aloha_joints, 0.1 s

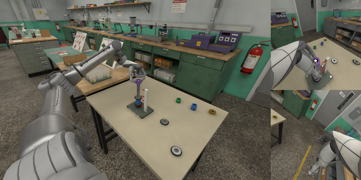R joints 70 77 -28 103 -101 96 -142, 577 -310 1107, 0 0 -100, 100 0 0, 104, tips 9 -10 133, 25 112 135, 7 113 135, -11 113 131. L joints 18 83 5 88 116 -78 1, 555 542 966, -14 -51 -85, -97 26 0, 16, tips 16 -28 122, 18 -71 123, 7 -48 68, -11 -47 60. Torso joints 590. Base. Head 49 32. Camera 113 68 1311, 56 64 -53, 75 -66 0
[0.308, 1.443, 0.087, 1.530, 2.030, -1.359, 0.019, 0.15, 0.016, -0.028, 0.122, 0.018, -0.071, 0.123, 0.007, -0.048, 0.068, -0.011, -0.047, 0.060, 1.226, 1.346, -0.492, 1.791, -1.762, 1.675, -2.478, 1.00, 0.009, -0.010, 0.133, 0.025, 0.112, 0.135, 0.007, 0.113, 0.135, -0.011, 0.113, 0.131, 0.590, 0.000, 0.000, 0.000, 0.852, 0.553]

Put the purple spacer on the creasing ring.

[0.273, 1.421, 0.082, 1.537, 2.015, -1.328, -0.007, 0.01, 0.016, -0.040, 0.119, 0.020, -0.060, 0.119, 0.007, -0.048, 0.068, -0.012, -0.047, 0.060, 1.230, 1.346, -0.492, 1.789, -1.762, 1.677, -2.479, 1.00, 0.009, -0.010, 0.133, 0.025, 0.112, 0.135, 0.007, 0.113, 0.135, -0.011, 0.113, 0.131, 0.589, 0.000, 0.000, 0.000, 0.849, 0.554]
